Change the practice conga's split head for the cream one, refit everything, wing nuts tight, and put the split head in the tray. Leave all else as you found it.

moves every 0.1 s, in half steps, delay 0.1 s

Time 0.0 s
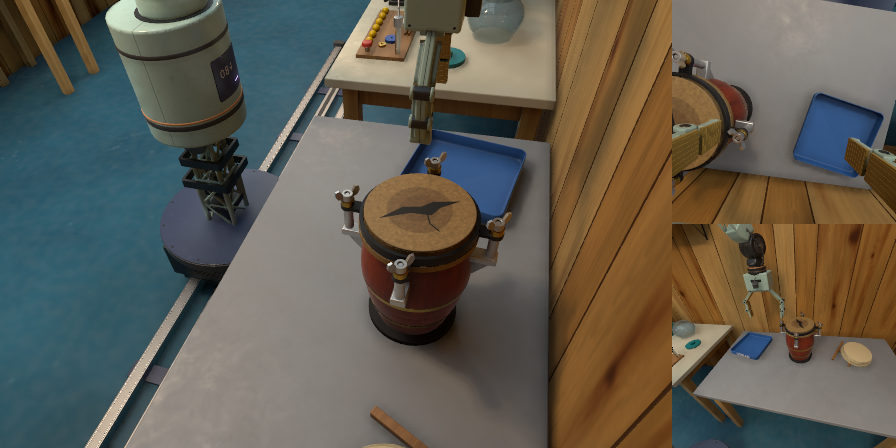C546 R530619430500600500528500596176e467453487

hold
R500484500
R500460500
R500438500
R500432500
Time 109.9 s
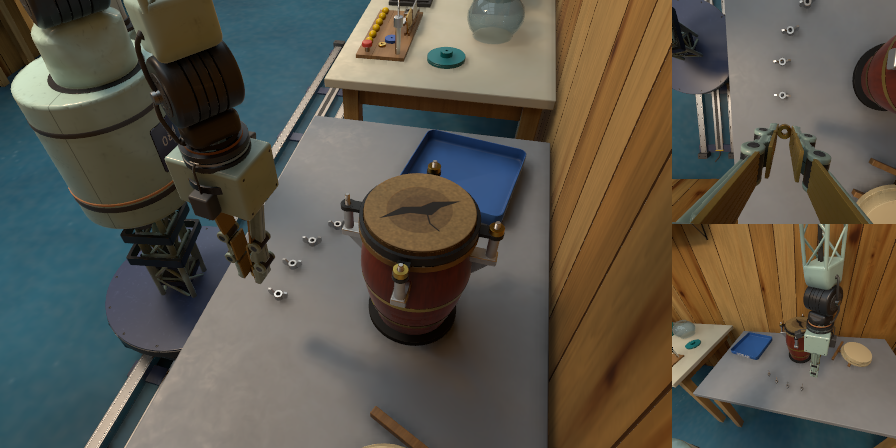C546 R450662376500600501595500469019e437461392

R481568493497476499500
R488548496
R492534498
R494532499500500500500
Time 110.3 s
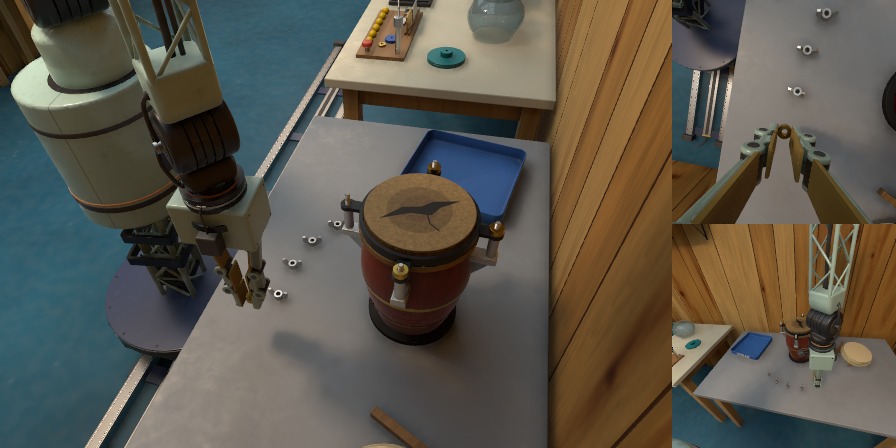C546 R448672375500600500598500479019e440471384

R494532499
R493532500
R494536499499498498500
R496550498499490498500
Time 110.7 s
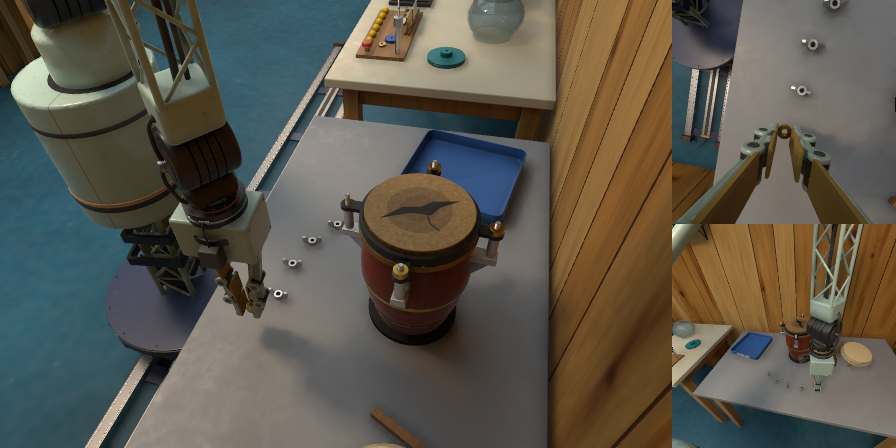C546 R446680374500600500598500479019e443478379

R497558499500486500500
R499550498
R500532500
R500516500
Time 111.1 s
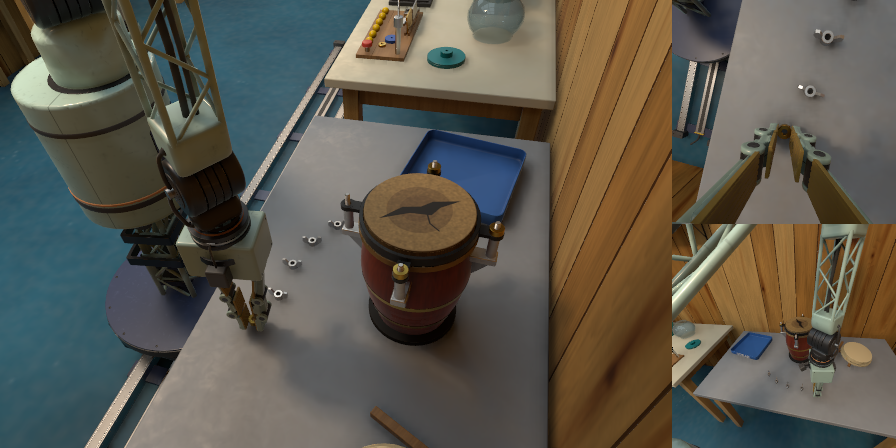C546 R446690374500600500599500485019e446488374

hold
hold
R498500501500498500513
hold
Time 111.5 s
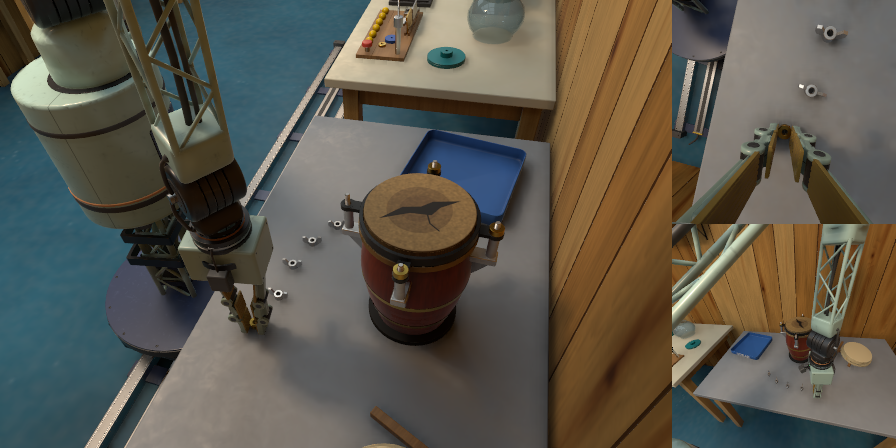C546 R446691374500600500599500486019e446488374

hold
hold
hold
hold
R503464501500498500500
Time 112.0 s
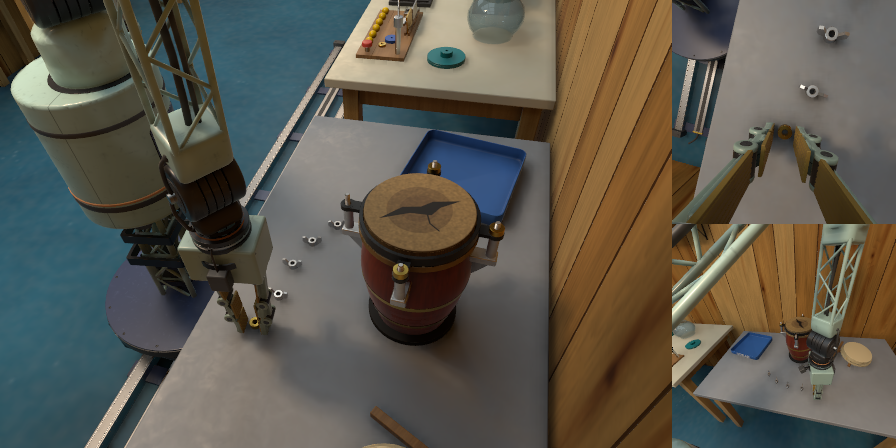C546 R446691374500600500599500486033e446488373

R503430501500494500500
R503430501
R506460498
R506476498503498501500
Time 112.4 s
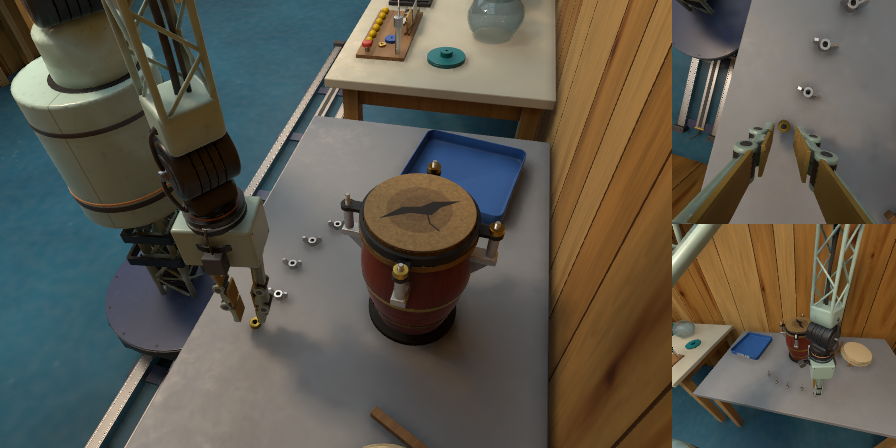C546 R447679374500600500599500489033e442477380

R504474500
R506474498500498500500
R507476500
R506474501
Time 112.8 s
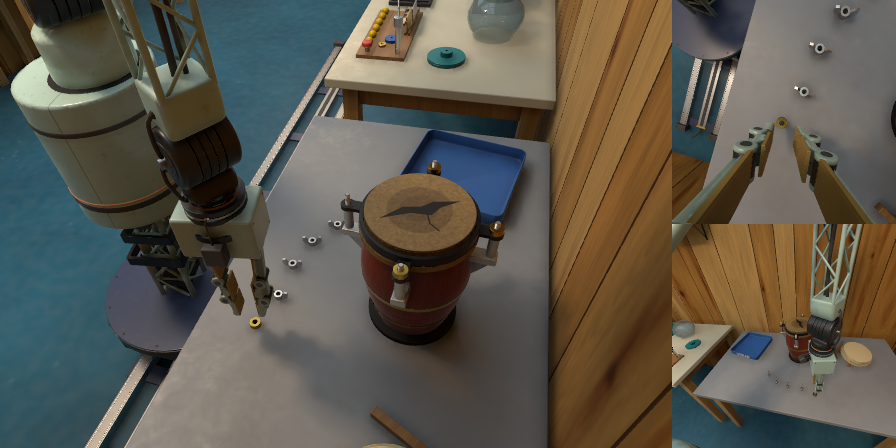C546 R448675374500600500600500490033e441472384

R507474500
R507474500
R506476498
R513452499502492499500
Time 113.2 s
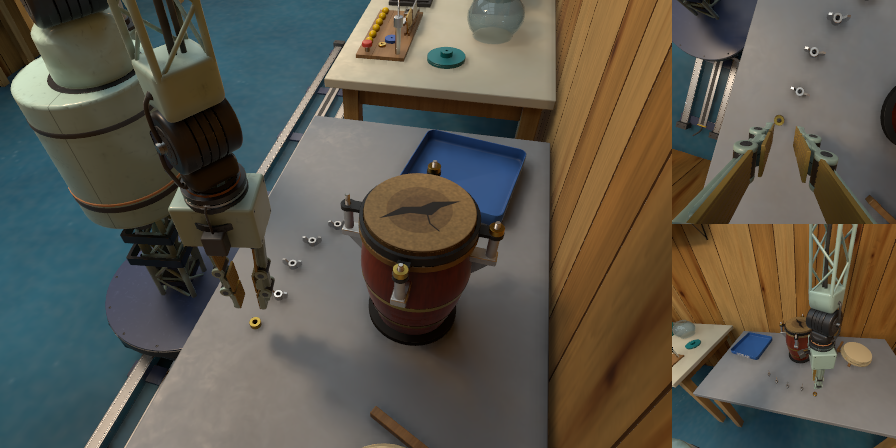C546 R449669374500600500600500490033e439467387

R528408499502482499500
R538374500500474500500
R539364499501472502500
R544370498501472502500
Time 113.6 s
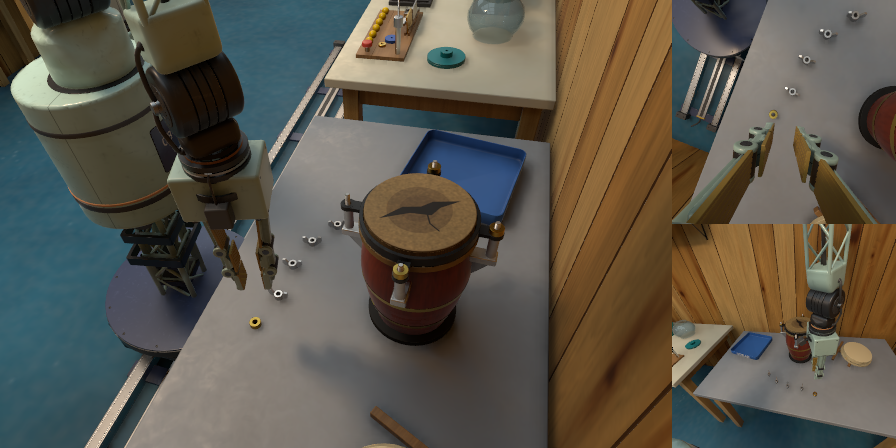C546 R455650374501600499600499504033e431450404

R556372498503472501500
R574386498502472499500
R597406496502470499500
R617436497501470502500
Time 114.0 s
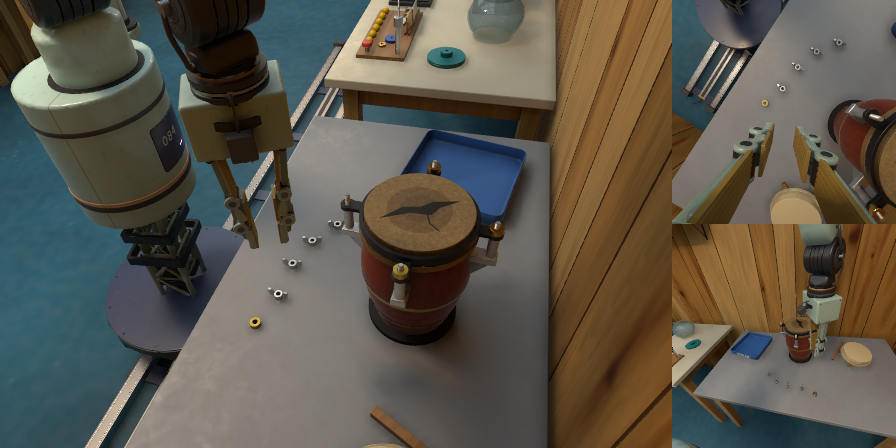C546 R470622374501600500596500527033e426438420

R632464495501472502500
R641486494502472499500
R643498494501472497500
R643502494501472497500
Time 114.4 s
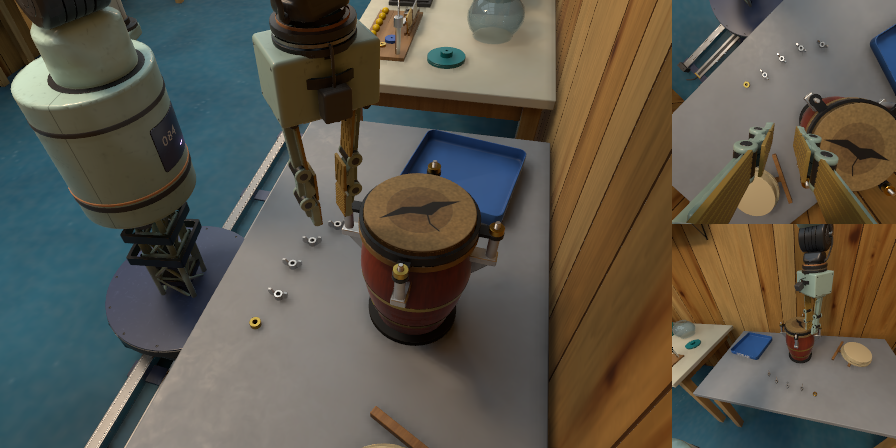C546 R494617373498600500590501543033e439444422

R644504496500470496500
R643504494501470494500
R641504494501472494500
R633504494500474496500
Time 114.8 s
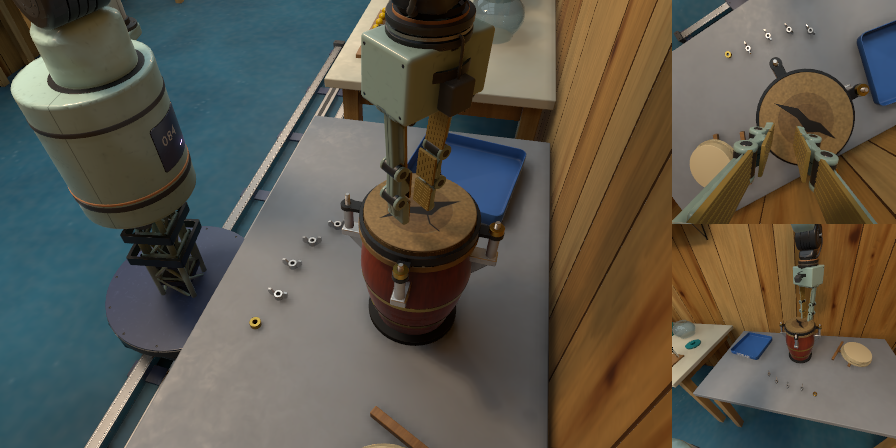C546 R523616372498600501579501561033e455455422

R618504496498478494500
R593508498498482494500
R566516496498484494500
R541518498
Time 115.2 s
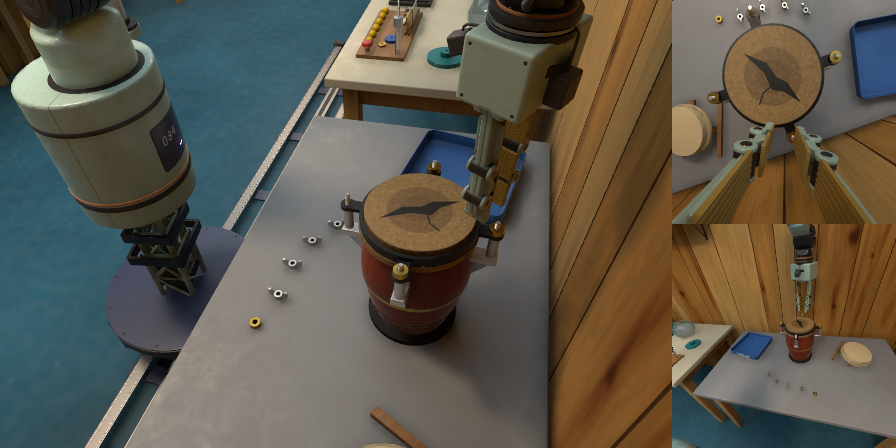C546 R547618372498600501568501573033e467465421

R518510498500496496500
hold
hold
hold
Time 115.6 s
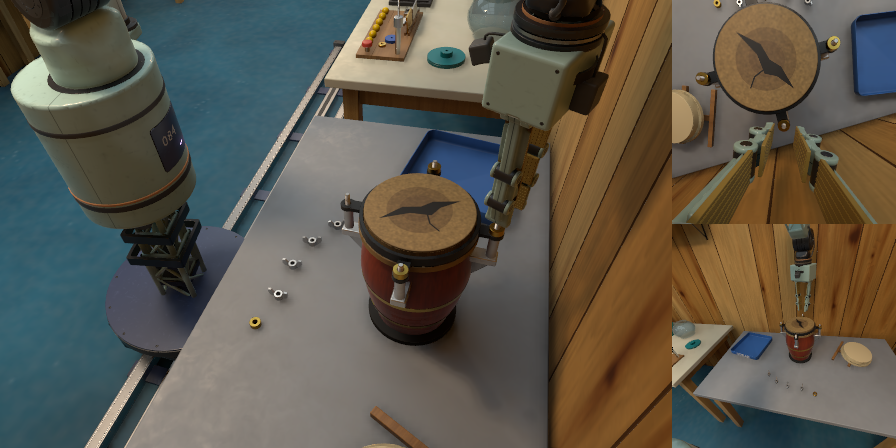C546 R549619371499600501567500575033e468466421

R500528500499500498500
R499552498
R500558500
R500536500
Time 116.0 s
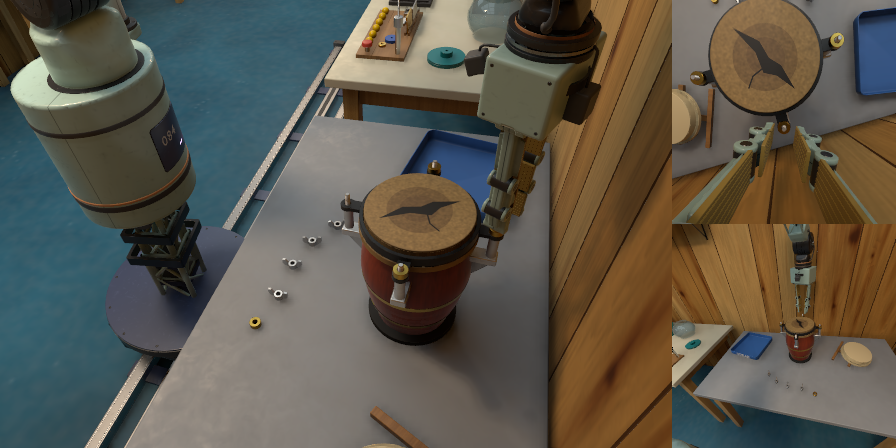C546 R549626371500600500567500575033e470469419

R500516500
hold
hold
R500498500499500498479
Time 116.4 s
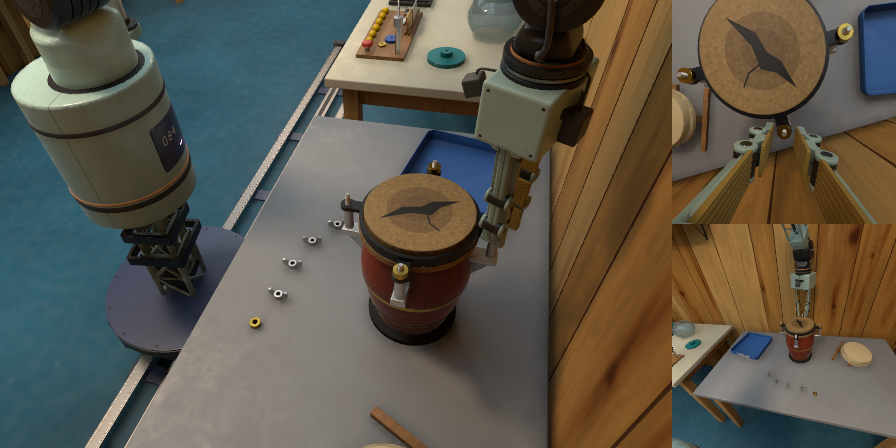C546 R549629371500600500567500575033e471470419

hold
hold
hold
hold
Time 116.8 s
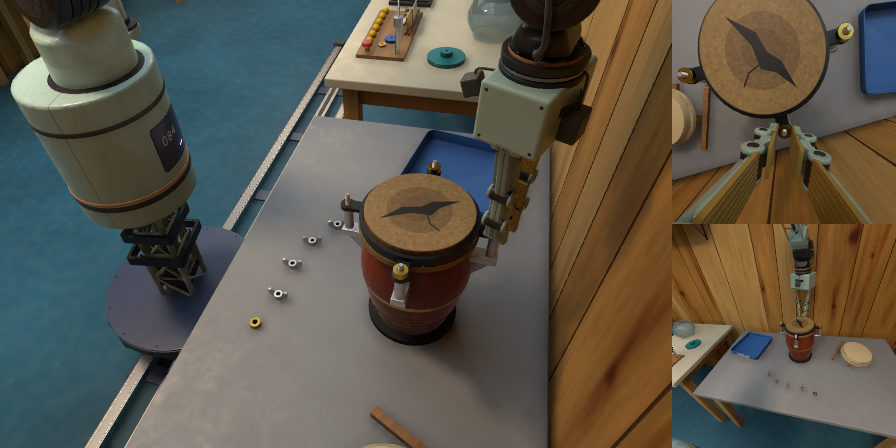C546 R549629371501600500567500575019e471470419

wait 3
R500484500
R500464500
R498444501
R494440499
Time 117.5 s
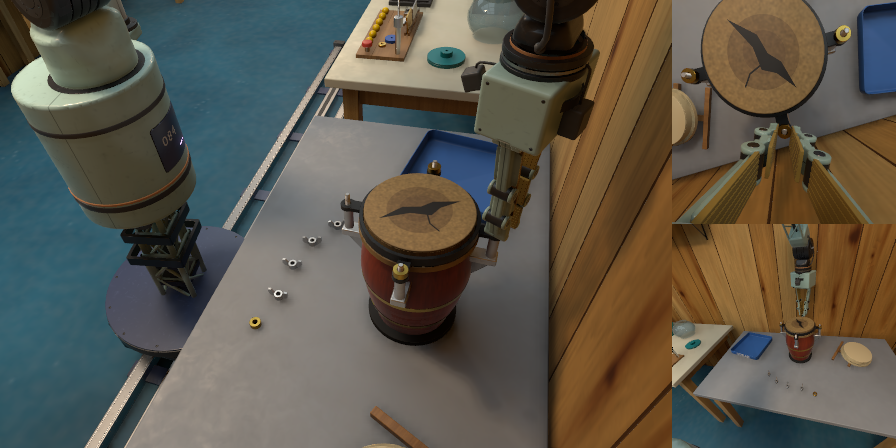C546 R549624371501600500567500575019e468467421

R465448489501504502500
R428466477501510502500
R395484465503514501500
R378496461503514501500
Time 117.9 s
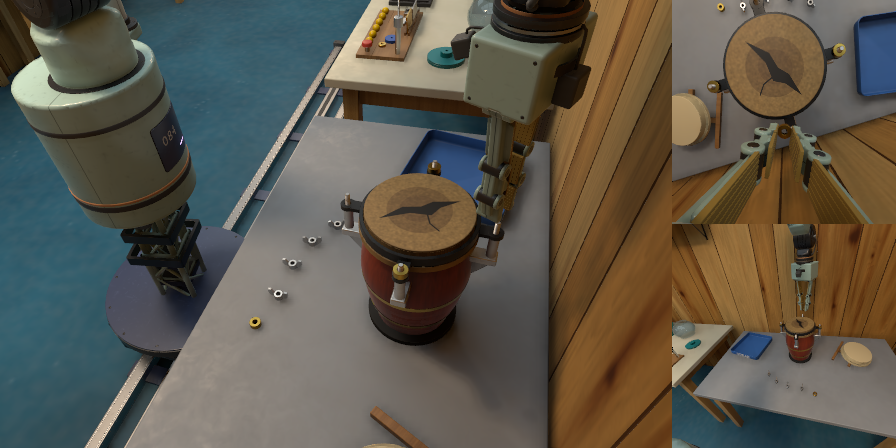C546 R539615368501600500570500572019e458458420

R369502458501516502500
R367504459499516503500
R368502460500516504500
R370504459500518504500
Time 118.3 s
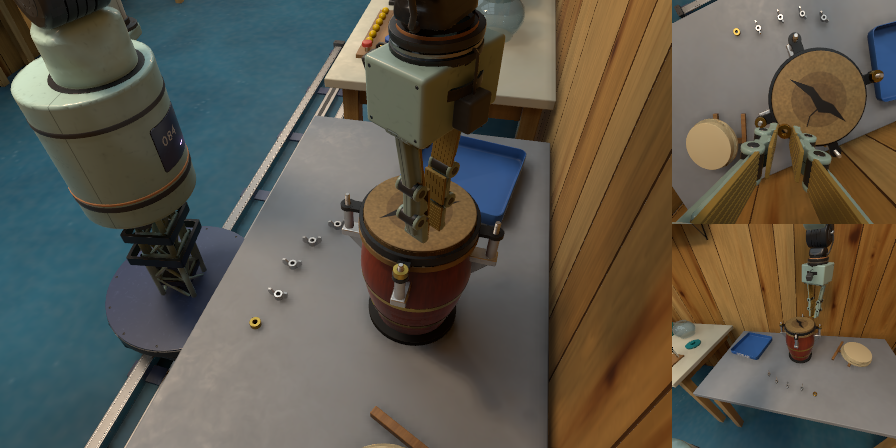C546 R513616360503600500577498563019e443450415

R369510458500518507500
R372522458499516506500
R384548462499516506500
R400576469500518504500
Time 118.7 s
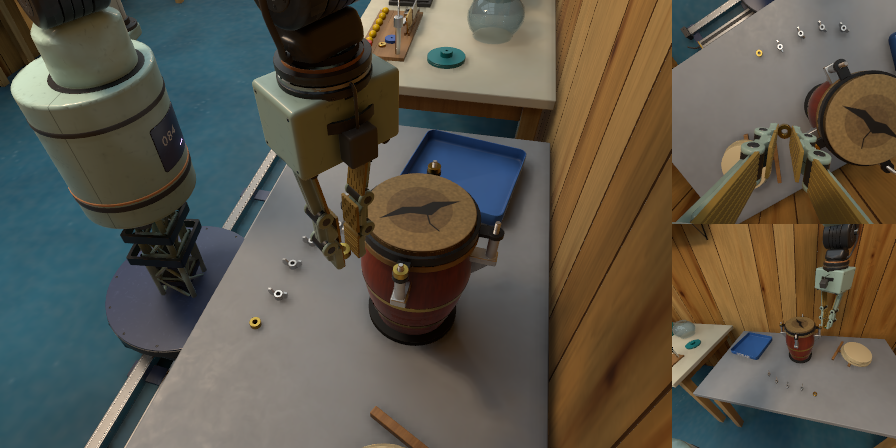C546 R486619351502600500585498553019e431447408

R428606477500518504500
R452624483498516504500
R469634489497516502500
R479636492497516502500
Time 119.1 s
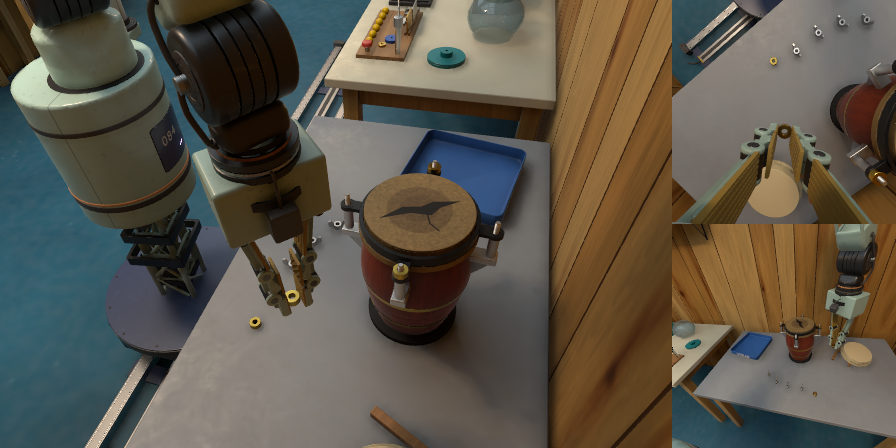C546 R472641347501600501591499542019e434458394

R482638495498516501500
R484636494497516499500
R485628495497516499500
R489616498497514499500
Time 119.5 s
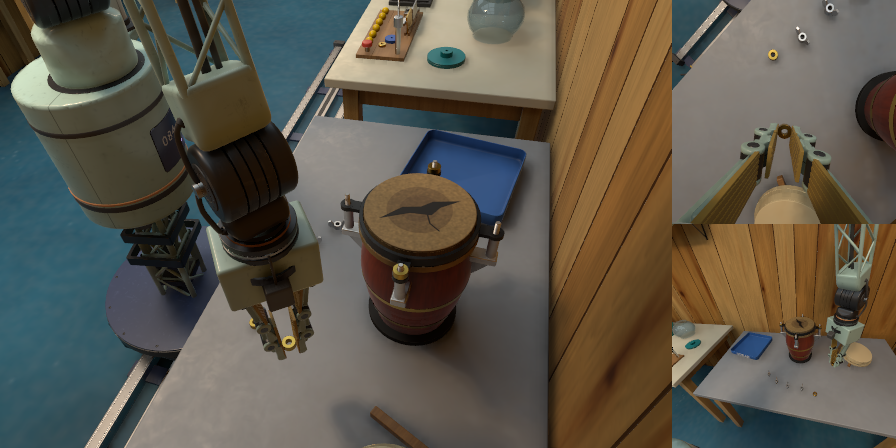C546 R467672345500600501595499530019e442478379

R496594498497510499500
R499576498497506499500
R500554500
R500538500
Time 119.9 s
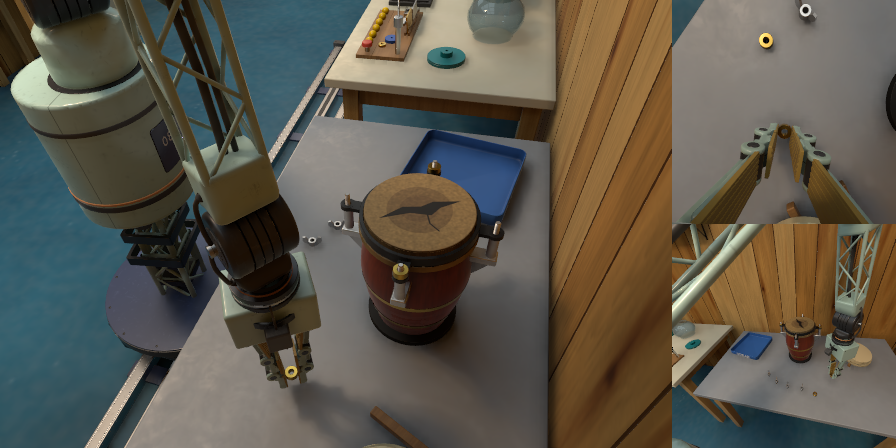C546 R467688345500600501597500525019e447491372

R500520500
hold
hold
R501502502500500500513
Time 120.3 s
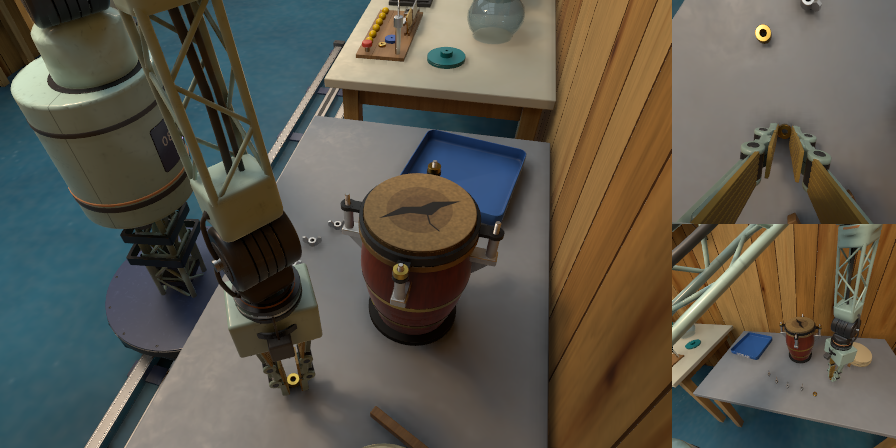C546 R467691345500600500597500525019e447493371

hold
hold
hold
hold
